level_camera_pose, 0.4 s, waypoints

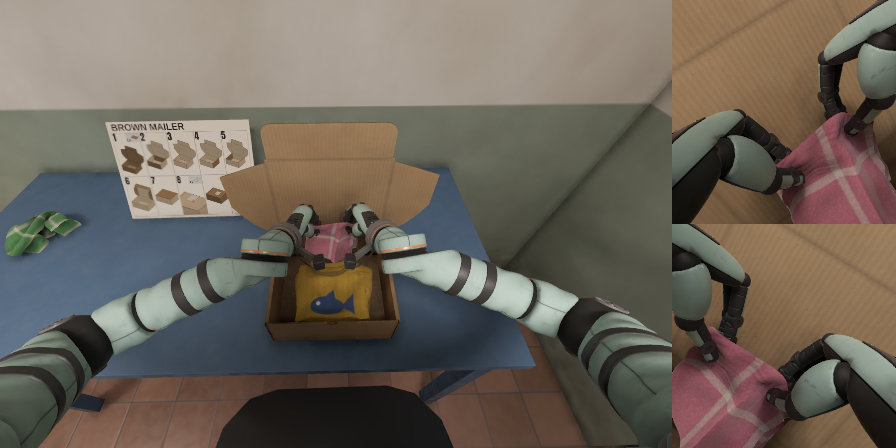R 29 493 406, -34 87 36, -13 -42 90, 0, tips 14 35 103, 17 47 104, 4 48 104. L -44 492 402, 31 87 39, -6 42 -90, 0, tips 12 -30 105, 17 -42 105, 2 -41 106. Base. Head -2 49. Camera 701, 0 77 64, 100 0 0
R507623351466587536487458590000t500500500i500500500m500500500 L489623351531587539494542410000t500500500i500500500m500500500 B500500500 E500500

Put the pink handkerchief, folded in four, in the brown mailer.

R509648336467592519488476596000t500509497i499493498m500498499 L490648335531593521495524403000t502480492i499513494m501505497
